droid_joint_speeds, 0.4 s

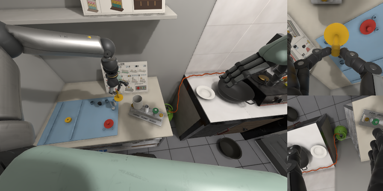R joints 170 46 -146 116 -84 46 46, 410 -343 1360, 0 0 -100, 0 100 0, 126, tips 0 -75 145, 23 74 147, 0 74 147, -23 74 147. L joints 111 37 -120 105 -73 8 135, 527 234 1092, 3 9 -100, -94 35 0, 12, tips 0 17 144, 23 -82 144, 0 -13 146, -23 -89 140. Torso joints 884. Base. Camera 129 7 1602, 60 6 -80, 10 -99 0

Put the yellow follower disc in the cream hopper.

[0.00, 0.00, 0.00, 0.00, 0.00, 0.00, 0.00, 0.00, 0.000, 0.000, 0.000, 0.000, 0.000, 0.000, 0.000, 0.000, 0.000, 0.000, 0.000, 0.000, 0.13, -0.56, 0.08, -0.12, 0.01, 0.29, 0.57, 1.00, 0.000, 0.000, 0.000, 0.000, 0.000, 0.000, 0.000, 0.000, 0.000, 0.000, 0.000, 0.000, 0.000, 0.000, 0.000, 0.000]
